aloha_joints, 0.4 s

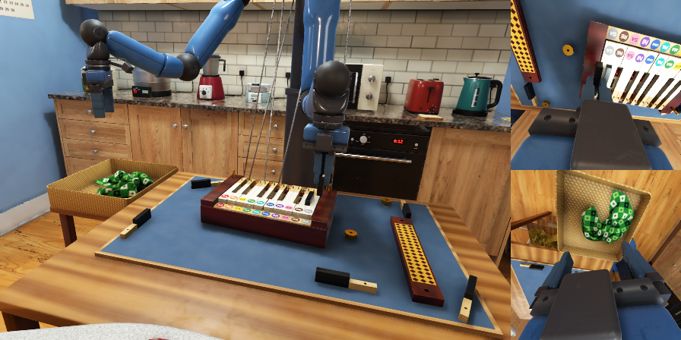R joints -6 35 78 0 -114 36, 622 -160 227, 0 0 -100, -50 -87 0, 94. L joints 46 2 111 -1 -113 -14, 324 474 139, 0 1 -100, 54 -84 -1, 11. Torso joints 768. Base. Camera 886 913 401, -60 -73 -33, -78 62 3
[0.811, 0.031, 1.945, -0.009, -1.974, -0.238, 0.12, -0.104, 0.618, 1.365, 0.000, -1.986, 0.629, 1.00, 0.768, 0.000, 0.000, 0.000]

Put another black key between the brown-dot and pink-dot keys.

[0.671, -0.054, 1.968, 0.000, -1.911, -0.121, 0.06, -0.104, 0.618, 1.364, 0.000, -1.985, 0.629, 1.00, 0.768, 0.000, 0.000, 0.000]
